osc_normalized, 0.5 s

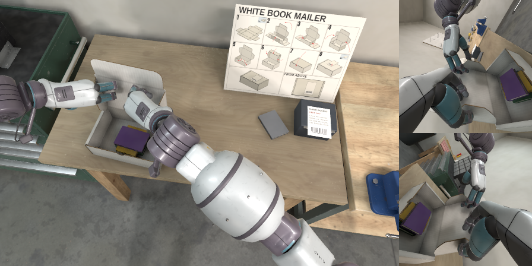R 696 -44 1066, 64 -5 -77, 37 89 26, 37, tips 22 30 153, 30 87 154, 5 87 154. L 714 118 1063, 64 -6 -77, -20 95 -24, 37, tips 22 -29 153, 30 -87 155, 6 -87 154. Base. Camera 303 -221 1698, 46 5 -89, 15 -99 2

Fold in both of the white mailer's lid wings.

[0.050, -0.161, -0.013, 0.012, 0.349, 0.236, 0.44, 0.000, 0.000, 0.000, 0.000, 0.000, 0.000, 0.000, 0.000, 0.000, 0.085, 0.165, -0.013, 0.053, 0.347, -0.234, 0.42, 0.000, 0.000, 0.000, 0.000, 0.000, 0.000, 0.000, 0.000, 0.000, 0.000, 0.000, 0.000]
